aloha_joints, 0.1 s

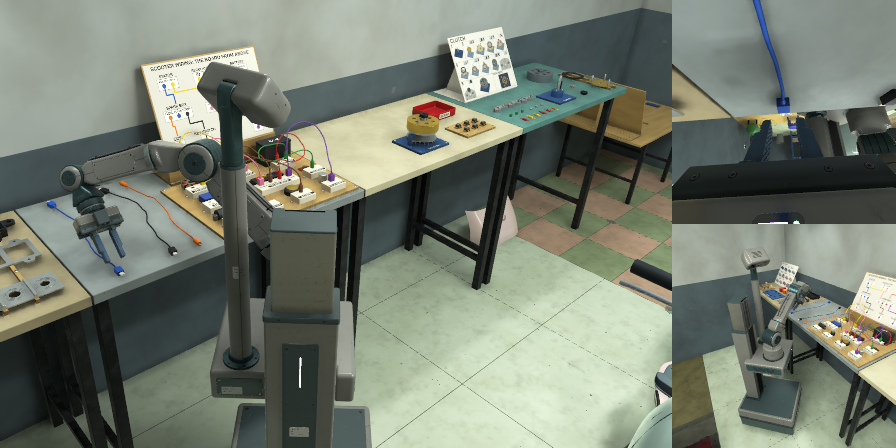R joints -63 44 20 69 14 104 39, 113 495 897, -52 -48 -71, 68 -74 0, 30. Torso joints 346. Base. Camera -1247 -33 1808, 86 -2 -50, 0 -100 4
[-1.107, 0.767, 0.343, 1.205, 0.241, 1.823, 0.679, 0.27, 0.346, 0.000, 0.000, 0.000]

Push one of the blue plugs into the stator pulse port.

[-1.100, 0.785, 0.345, 1.207, 0.257, 1.827, 0.678, 0.27, 0.346, 0.000, 0.000, 0.000]
